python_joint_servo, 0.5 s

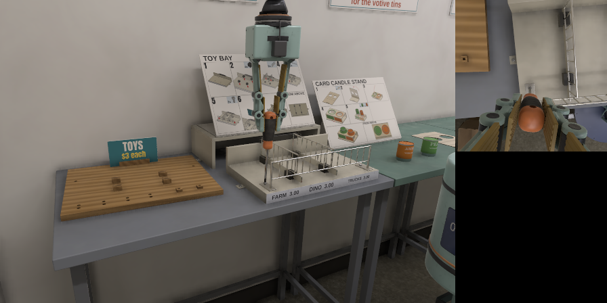R joints 35 20 120 0 39 68, 526 -342 214, 0 1 -100, -97 23 0, 31. Torso joints 126. Base. Camera 1001 392 411, -41 -86 -31, -90 43 0
arm.servo_j([0.605, 0.357, 2.099, 0.009, 0.686, 1.192])
arm.gripper.move(0.031)
torso.move(0.126)
base.move(0.000, 0.000, 0.000)

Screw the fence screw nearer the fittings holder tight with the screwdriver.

arm.servo_j([0.599, 0.359, 2.102, 0.005, 0.682, 2.023])
arm.gripper.move(0.022)
